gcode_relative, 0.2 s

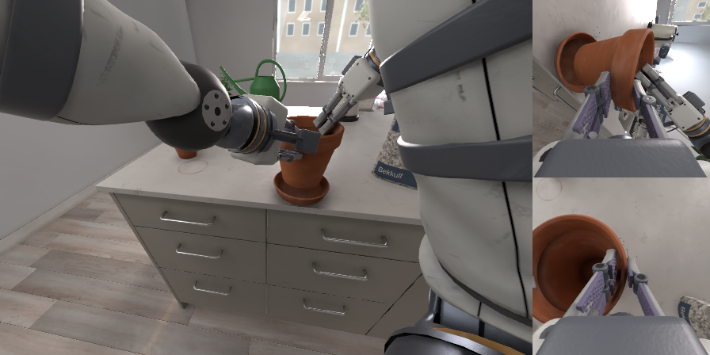R 354 -429 1083, 58 3 -82, 0 -100 -3, 15. L 326 -288 1078, 31 -84 -44, 17 -41 90, 31. Camera 92 -53 1215, 67 -49 -56, -59 -80 0

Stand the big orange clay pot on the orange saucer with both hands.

T1 G91 G1 X0.0 Y0.0 Z0.0 A0.0 B0.0 C0.0 S0.0
T2 G91 G1 X-0.3 Y-0.2 Z-0.2 A0.0 B0.0 C0.0 S0.0
